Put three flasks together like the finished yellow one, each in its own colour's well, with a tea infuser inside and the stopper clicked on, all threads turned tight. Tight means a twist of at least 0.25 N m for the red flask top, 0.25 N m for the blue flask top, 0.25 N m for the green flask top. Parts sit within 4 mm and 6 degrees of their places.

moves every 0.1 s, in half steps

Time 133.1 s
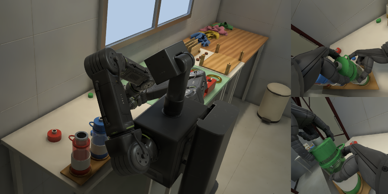C531 R494704529499531405400500501061t512503604i519576605m505576605r492536547l482535543e588671583 L494687527500600500599500487057t513496604i520427605m505426606r492466555l482467550e480608468

Lt500492500i500501500m500501499r500500499l500500499
Lt501480499i499506500m500506499r500500497l500500498
Lt502469496i499512500m500512498l501500498
Li499513500m500513498r500500498l501499498
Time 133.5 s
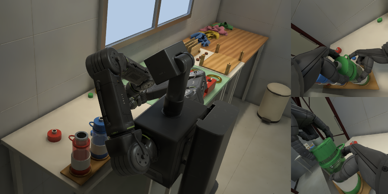C531 R494704529499531405400500501061t512503604i519576605m505576605r492536547l482535543e588671583 L494687527500600500599500487055t513493605i520427606m505426605r492466553l482467548e481608468

Lt502469494i499517499m500517497r500500498l501499498
Lr500500498
L498500496500504500500r500500498l500500498
L499500498500520500500i498516498r500500498l500500498e480506494
L501500497500542500500e457512486
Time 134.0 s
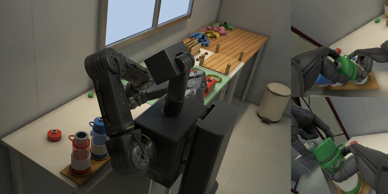C531 R494704529499531405400500502061t512503604i519576605m505576605r492536547l482535543e588671583 L494687527500600500598500481054t513494605i520428606m505427605r492466550l482466545e480608467

L500500496500574500500t501468493m500515497r500500498l500500498e420528472
L498500496500602500500
L498500496502622499500
L500500496502632499500
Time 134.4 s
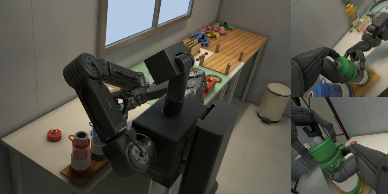C531 R494704529498531405400500502061t512503604i519577605m505576605r492536547l482535543e588671583 L494687527501600499569499428054t513494604i520428605m505427605r492466548l482466544e465612460

L501500497502634499500i499515499r500499499l500499499
Rt501532495i500483499m500484498 L501500497501636502500e409560429
L499500498500636500500
L498500496502636499500
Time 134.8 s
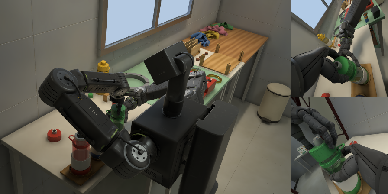C531 R494704529498531405400500502061t512503604i520576605m505576605r492536547l482535543e588671583 L494687527499600498495498400054t513494604i520428605m505427605r492465547l482465543e449622448

L497500499501634497500t501468494r499499499
L497502499501634497500
L500502500501636497500
L502502499501636497500e496604559
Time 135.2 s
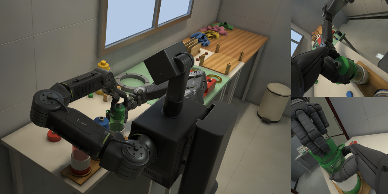C531 R494704529498531405400500502061t512503604i520577605m505576605r492536547l482535543e588671583 L494687527499600499424499435054t514494604i520427605m505427605r491465547l482465543e440642448

L501502497501620497500e513568564
L501500497501598497500t500471495i499514499m500513498r500499500e523524557
L501500497499564498500t500487499i499506500m500506499
L501500497499536498500t500501500i500499500m500500501r500501500e516494526
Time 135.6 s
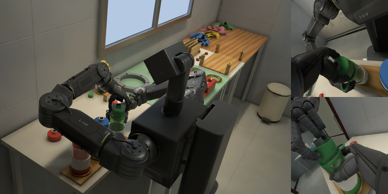C531 R494704529499531405400500502061t512503604i520577605m505576605r492536547l482535543e588671583 L494687527500600500401500483056t515494604i520427605m506426605r491464547l482465543e442649457

Lm500499500r500501500
L502500499500502500500t499501500i500499500m500499500
L502500499500482500500t499501500i500498500m500498500
L501500497500458500500t499503500i500496500m500496500
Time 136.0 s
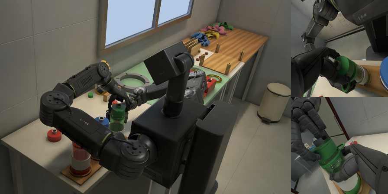C531 R494704529499531405400500501061t512503604i520576605m505576605r492536547l482535543e588671583 L494688527500600500402500481061t515497604i521424605m506424605r491465547l482465543e443648458

L500498496500426500500t498508500i500493500m500494500r500500503l500500502
L500498496500396500500t498505500i500496500m500497500r500501503l500501502e489428437
L501498497502376499500t499501500i499500500r500501506l501502505
L503496497502368499500m500501500l500501503
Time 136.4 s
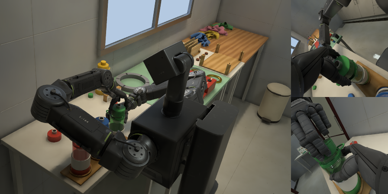C531 R494704528499531405400500501061t512503604i520576605m505576605r492536547l482535543e588671583 L494688527499600499432499427069t513502604i520420605m506420605r491466552l482467546e441637448

L503496497504370498500r500500502l500500502e591320473
L503496497502376499500r500500502l500500501
L502498495502376499500l501500501e625368515
L500498496502372499500t499499500l501500501
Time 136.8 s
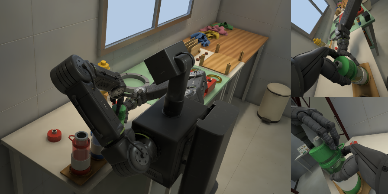C531 R494704529499531405400500501061t511503604i520576605m505576605r492536547l482535543e588671583 L495688526500600499501499400068t513501604i520421605m506421605r491466554l482467548e459609446

L497498499503366501500r500500502l500500501
L498496501503364501500r500500501l500500501e565488567
L500498500503364501500l500500501e528530584
L502498499501364502500e505560594
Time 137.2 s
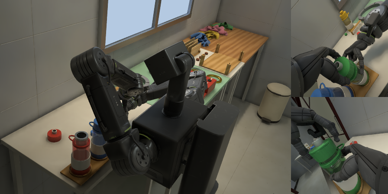C531 R494704529499531405400500501061t511503604i520576605m505576605r492536547l482535543e588671583 L494688527501600500573500432067t512500604i520421605m506421605r491466555l482467549e471604456

L501498497501374502500
L502498495499394503500e557514564
L504498494498426501500t500495500i500504500m500505500e567492538
Lt500489500i500510500m500510500
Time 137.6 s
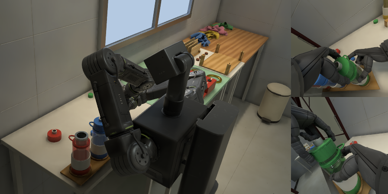C531 R494704529499531405400500501061t512503604i520576605m505576605r492536547l482535543e588671583 L494688527500600500599500484062t512498604i520423606m506423605r491466555l482467549e478609467

Lt500488500i500511500m500512500
L500500496500500500500t501498500i500499500m500499500
L501500497500514500500t501486500i500502500m500503499r500500498l501500499
L501500497500534500500t502474498i499508500m499509498l501500498e465510491
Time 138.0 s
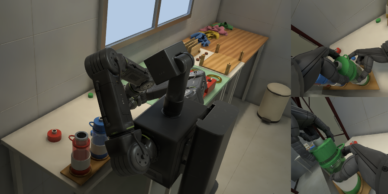C531 R494704529499531405400500501061t512503604i520576605m505576605r492536547l482535543e588671583 L494688527500600500598500483056t513495605i520426606m505426605r491466554l482467549e480608467

L501498497500542500500t502470496i499513500m499514498r500500497
L501498497500532500500m500514498l500500498
Lt501469494i499516499m500516497r500500498l500500498
L501500497r500500498
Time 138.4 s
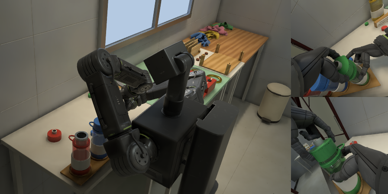C531 R494704529499531405400500502061t512503604i520576605m505576605r492536547l482535543e588671583 L494688527500600500594500466054t513494605i520427606m505427605r492466552l482467546e475609465

Lr500500498l500499498
hold
L498500496500520500500t500469494r500500498l500499498e471516493
L499500498500564500500e429532473
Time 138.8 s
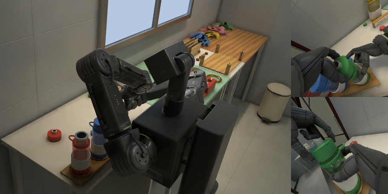C531 R494704529498531405400500502061t512503604i520577605m505576605r492536547l482535543e588671583 L494688527500600500592500460054t513494605i520427606m505427605r492466550l482466544e474610465

L499500498500604500500
L498500496500626500500r500499498l500499499e398536429
L500500496502634499500
L500500496502636499500e409552424
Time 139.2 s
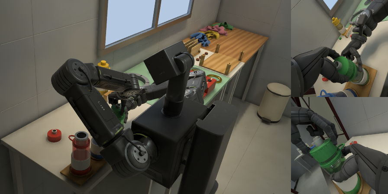C531 R494704529498531405400500502061t512503604i520577605m505576605r492536547l482535543e588671583 L494688527500600499541499409054t512494605i520427606m505427605r492466548l482465543e457616455

L501500497502636499500
L499500498502636499500
L499500498502634499500t500469494m501515497r500499499
L499502498502636499500
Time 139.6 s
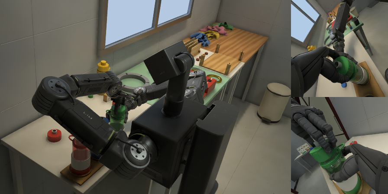C531 R494704529498531405400500502061t512503604i520577605m505576605r492536547l482535543e588671583 L494688527499600499462498408054t512494605i520427606m505427605r492465547l482465543e444628445

L499502498502636499500
L499502498501636497500e486618552
L502500499500626496500e509582564
L502500499500606496500
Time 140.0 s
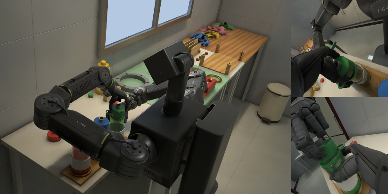C531 R494704529498531405400500502061t512503604i520577605m505576605r492536547l482535543e588671583 L494688527499600500408499461054t513494605i520427606m506427605r492465547l482465543e440648452

L504500498501576497500t499483499i499508500m500509499e522520549
L503500497502544499500t500498500i500501500m500501500e515500528
L501500497500520500500t500501500i500499500m500499500
L501500497500504500500t500501500i500498500m500498500
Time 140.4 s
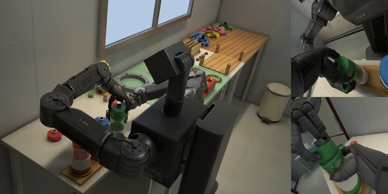C531 R494704529499531405400500501061t512503604i520576605m505576605r492536547l482535543e588671583 L494688527500600500401500487058t513496605i521426606m506425605r492465547l482465543e443650458

L501500497500488500500t499501500i500498500m500498500e499488494
Rt503532496 L501500497500466500500t499502500i500498500m500497500
L501498497500438500500t499505500i500495500m500496500r500501502l500500501
L500498496500404500500t500504500i500496500r500501505l500502504e487438440
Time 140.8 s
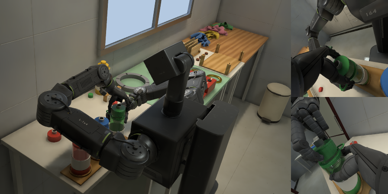C531 R494704529499531405400500501061t512503604i520576605m505576605r492536547l482535543e588671583 L494688527500600500407499463066t512500605i521421606m506421605r492465548l482465543e442647455

L500498496502382499500t500502500i499499500r500501504l500501503
L501498497502372499500i499500500m499500500l501502504e532360444
L503496497504372498500r500500502l500500502
L503496497502376499500
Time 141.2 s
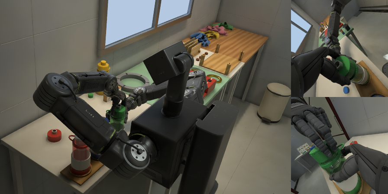C531 R494704529499531405400500501061t512503605i520576605m505576605r492536547l482535543e588671583 L494688527499600499458499409068t512501605i520421606m505421605r492466552l482467548e446625445

L502496495502380499500r500500502l500500501e629352510
L500498496502376499500r500500502l500500501e606408527
L499498498502370499500
L498498501503364501500r500500502l500500501e581474560
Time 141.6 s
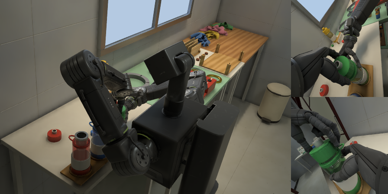C531 R494704529499531405400500501061t512503605i520576605m505576605r492536547l482535543e588671583 L494688527501600499532499405068t512501605i520421606m505421605r492466554l481466549e465605449

L500498500503364501500l501501501e554508577
L504498498501364502500l501501501e520544590
L503498497501366502500e518554590
L502498495501386502500e540532574
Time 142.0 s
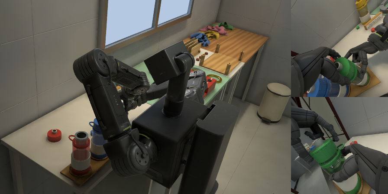C531 R494704529499531405400500501061t512503605i520576605m505576605r492536547l482535543e588671583 L494688527501600501591500458068t512501605i520421606m505421605r492466555l482467550e472608462

L504500494498412501500t500498500i500501500m500503500e561504549
L506498495498448501500t500492500i500507500m500508500
Lt500489500i500510500m500512500
L500498496500496500500t500489500i500510500m500505500
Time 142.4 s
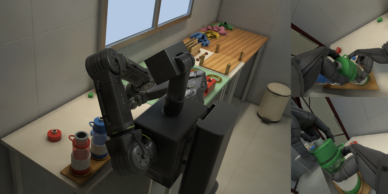C531 R494704529499531405400500501061t512502605i520576605m505576605r492536547l482535543e588671583 L494688527500600500599500487057t512496605i520427606m505427606r492466555l482467550e480609468

L498500496500508500500t501496500i500498500
L500500496500526500500t501483499i500503500m500508498r500500498l500499498e474508492
L503500497500550500500t502472497i499510500m500514497l500500498e451514483
L501500497500584500500t501469495i499513499m500515496r500500497l501500498e413530466
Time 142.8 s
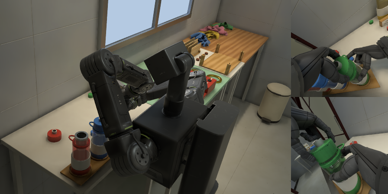C531 R494704529498531405400500502061t512503605i520576605m505576605r492536547l482535543e588671583 L494688527500600500595500469055t514494605i520427606m505427605r492466554l482467548e476609467

L499500498500610500500t500469494i499515498m500518496l501500498e384550451
L498500496500626500500r500500498
L498500496500632500500i499513499r500500498l500500498
L500500496500636500500t500468494r500500498l500500498
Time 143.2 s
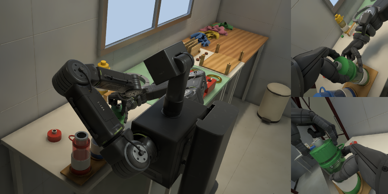C531 R494704529498531405400500502061t512503605i520576605m505576605r492536547l482535543e588671583 L494688527500600499548499412054t514495605i520428605m505428605r492466551l483467546e457618457

L501500497502636499500
L501500497502636499500r500500498l500500498
L499500498502628499500
L497498499504590498500
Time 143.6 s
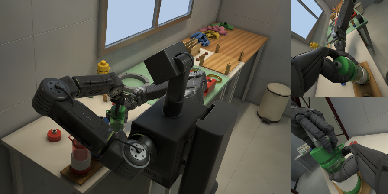C531 R494704529498531405400500502061t512503605i520576605m505576605r492536547l482535543e588671583 L494688527499600499471499404054t514495605i520428605m505427605r492466549l482467544e444630446

Lr499499499l500499499
hold
hold
hold
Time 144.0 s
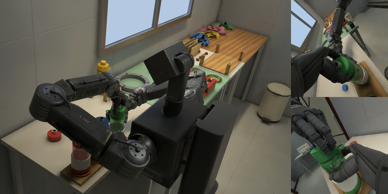C531 R494704529498531405400500502061t513503605i520576605m505576605r492536547l482535543e588671583 L494688527500600500460500408054t514495605i520428605m505428605r491465548l482466543e441634445

Lt499468494r500499499l500499500
Rt501532495i499482500 L499500498500522500500
L501500497500564500500
L499500498500604500500
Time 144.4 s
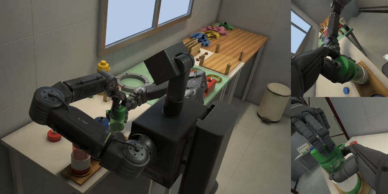C531 R494704529498531405400500502061t513503605i520577605m505576605r492536547l482535543e588671583 L494688527499600499442499418054t514495605i520428605m505427605r491465547l482465543e440638446

L499502498500626500500e498598554
L501502497501624497500e512572562
L504500498501606497500e524534564
L504500498501576497500t498482499i499507500m500510499e524504549
